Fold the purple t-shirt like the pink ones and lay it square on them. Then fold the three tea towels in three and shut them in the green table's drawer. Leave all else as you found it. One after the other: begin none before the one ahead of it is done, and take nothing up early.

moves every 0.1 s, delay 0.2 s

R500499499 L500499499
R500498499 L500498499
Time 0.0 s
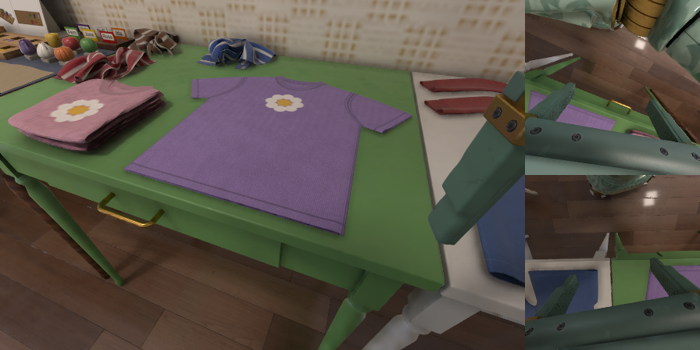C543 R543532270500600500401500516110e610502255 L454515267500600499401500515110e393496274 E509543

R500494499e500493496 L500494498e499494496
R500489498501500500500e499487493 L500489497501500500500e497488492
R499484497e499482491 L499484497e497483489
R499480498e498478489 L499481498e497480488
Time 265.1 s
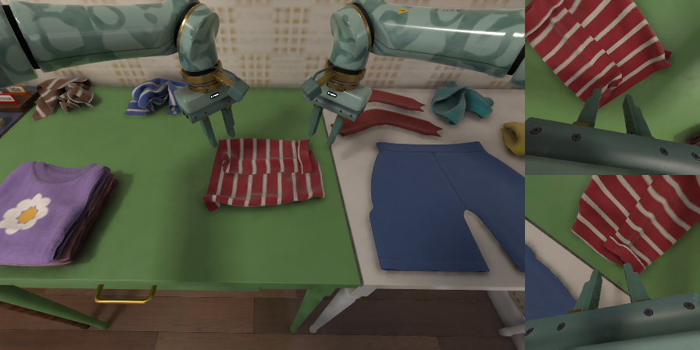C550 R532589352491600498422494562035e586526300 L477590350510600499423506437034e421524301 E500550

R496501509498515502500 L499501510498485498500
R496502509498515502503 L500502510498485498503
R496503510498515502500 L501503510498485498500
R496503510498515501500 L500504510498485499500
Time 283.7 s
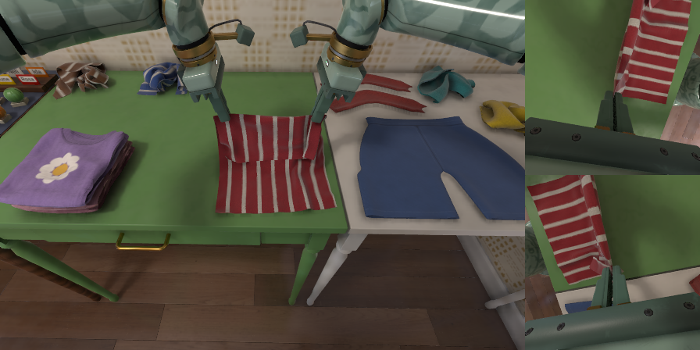C550 R528579356479598503500496600004e587525299 L480580355521598504501504400002e419523300 E500550

hold
R500499495 L500499493
R500498491501500500500 L500499488501500500500
R501498488 L500498485
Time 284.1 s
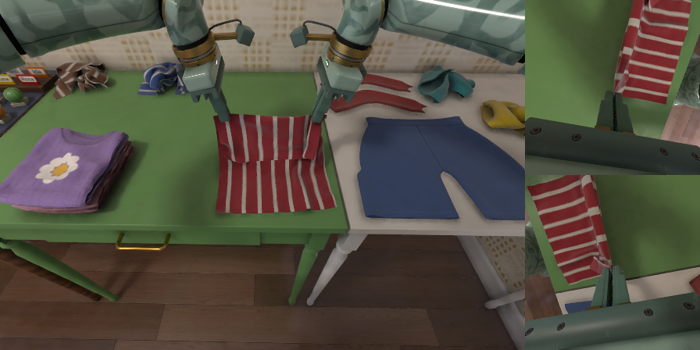C550 R528579355479598503500497600004e587525299 L480581355521598504501503400002e419523300 E500550

R501499487502500500500 L501498484501500501500
R501499486502500500500 L501499484502500501500
R502500486502501500500 L501500483502500500500
R501503485503501500500 L500503482503500500500
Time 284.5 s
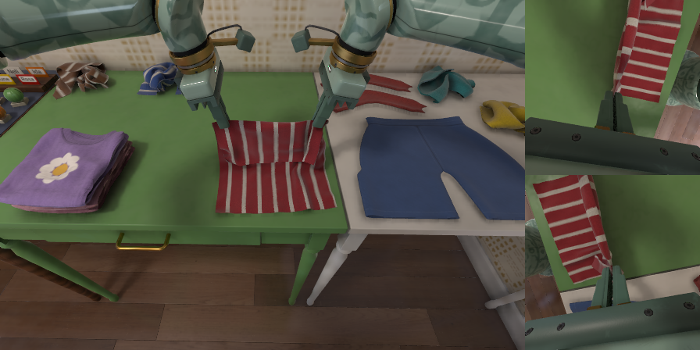C550 R528579350479598506500494600004e592525297 L480580349520598506501505400002e415522298 E500550

R501507483503500500500 L501507482504500500500
R502512481504500500500 L501513481504499500500
R502517480505501500500 L501517480504499500500
R501519481505501500500 L500519481505499500500
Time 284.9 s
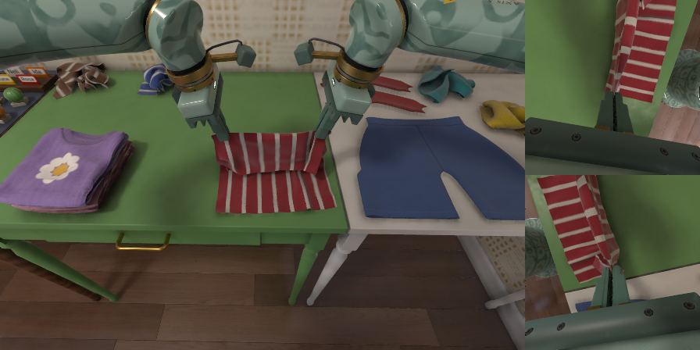C550 R529581344479597510500490599004e597525295 L481583341521597511501511401002e410522296 E500550

R501520482504500500500 L500520481505499500500
R501521482504500499500 L501520482505500500500
R501520482505501499500 L501520482504500501500e496506499
R501520482505501499500 L500521482504499501500e499505500
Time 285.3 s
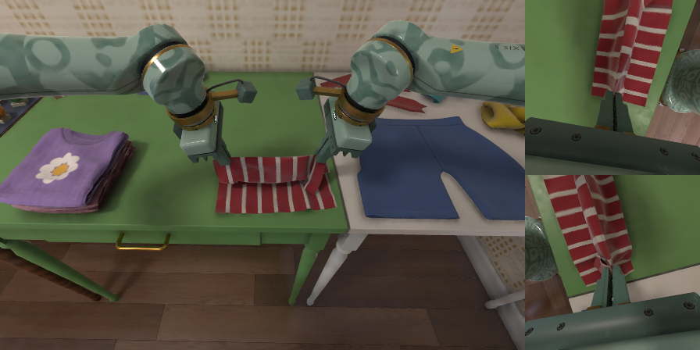C550 R529589336479596516501483599004e604530292 L481590333520596517503517401002e405526295 E500550

R501521483504500499500 L500521483505499501500
R501519485503500499500 L500519485504500501500
R501516487503500500500 L500517487503500501500
R501513490502501500500 L501512490
